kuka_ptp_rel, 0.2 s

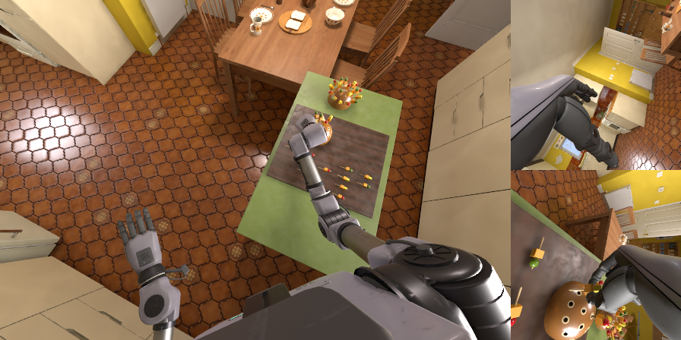R joints 8 8 93 -16 -62 -26, 529 -413 124, 5 -62 -78, 96 25 -14, 3, tips 15 34 124, 21 58 125, 5 45 62, -12 42 56, -28 40 51. L joints -49 23 130 -83 -24 71, 331 315 261, 68 42 -61, -73 29 -62, 96, tips 15 12 123, 26 -105 124, 5 -106 125, -16 -106 122, -40 -102 103. Torso joints 636. Base. Camera 209 -18 840, 29 -11 -95, -35 -94 0

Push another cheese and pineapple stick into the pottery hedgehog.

R: PTP_REL {A1 1.11, A2 -0.72, A3 -2.73, A4 -1.11, A5 2.33, A6 -7.42}
R: GRIP(0.0)
R: SET_thumb({thumb_x -0.1, thumb_y 1.0, thumb_z 0.0})
R: SET_index({index_x 0.0, index_y -1.4, index_z -0.1})
L: PTP_REL {A1 0.04, A2 0.07, A3 -0.01, A4 0.09, A5 -0.04, A6 -0.04}
